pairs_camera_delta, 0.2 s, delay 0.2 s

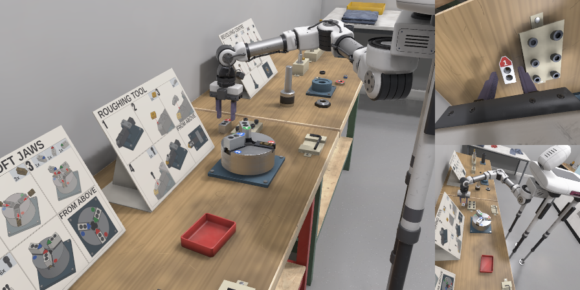R 31 -106 1677, 1 90 43, 90 18 -39, 44. Base. Camera 688, -1 -90 -43

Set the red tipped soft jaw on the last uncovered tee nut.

position x=-1 y=+12 z=+4 rotation rx=+0.1 ry=-0.1 rz=+0.0 grip=-3 | base forward=+0 left=+0 turn_left=+0.0
